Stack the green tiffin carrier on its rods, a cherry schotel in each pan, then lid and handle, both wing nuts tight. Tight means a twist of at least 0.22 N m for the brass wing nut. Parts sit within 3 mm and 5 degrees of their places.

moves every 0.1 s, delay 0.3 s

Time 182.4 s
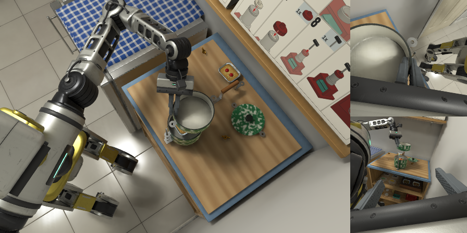C571 R414681210572514568568463437110e344732200 L500702323493577436401499510006e453681405

L488512500499501499500e489507502
L492517500499501499500
L496519500
L498520500
L500517501
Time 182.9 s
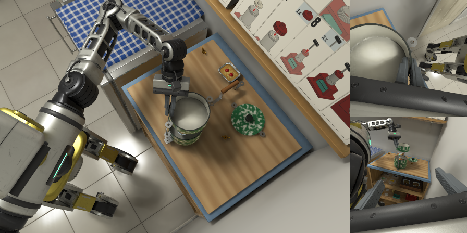C571 R413681210572514568568463437110e344733200 L496705323493577436401500511006e450682406

L500513501
L500507500
L500502500
hold
hold
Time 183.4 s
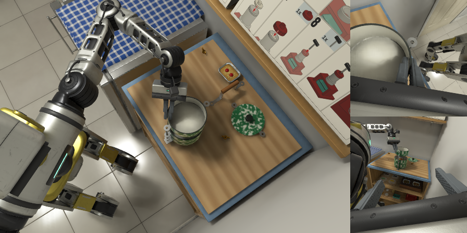C571 R414681210572514568568463437110e344733200 L495715323493576436401501512006e447683407

L500500500
L499500499501500500500
L499501499
L499503499
L500504500
L500504500
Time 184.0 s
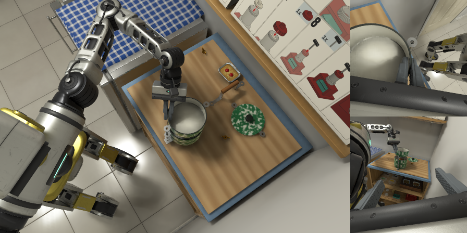C571 R414681210572514568568463437110e344733200 L495716322493577437401500512006e447683407

L501504500
L501504500
L500503500
L500504500
L500503500
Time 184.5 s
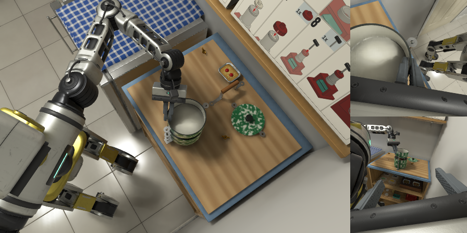C571 R414681210572514568568463437110e344733200 L495718322493577437401500512006e447683407

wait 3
L500500500
L499501500499501499500
L499502500
L499504500
L500505500
